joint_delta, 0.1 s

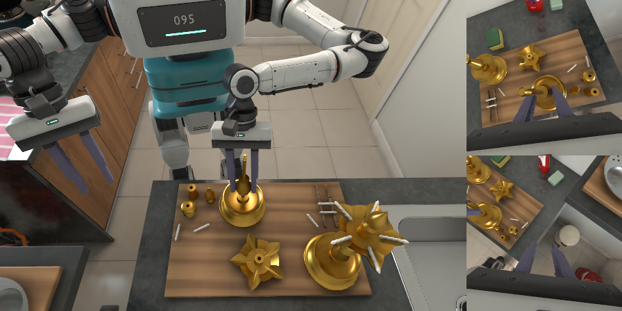R joints 80 59 -58 120 -97 98 41, 457 -239 219, 33 10 -94, 28 -96 0, 40. L joints 86 31 -87 115 -117 88 66, 479 73 118, 41 -5 -91, -31 -95 -9, 40. Torso joints 378. Base. Camera 781 -15 675, -58 12 -81, 21 98 -1

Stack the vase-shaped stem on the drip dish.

R500500500501500500500500 L477500483497469483505461 B500500500
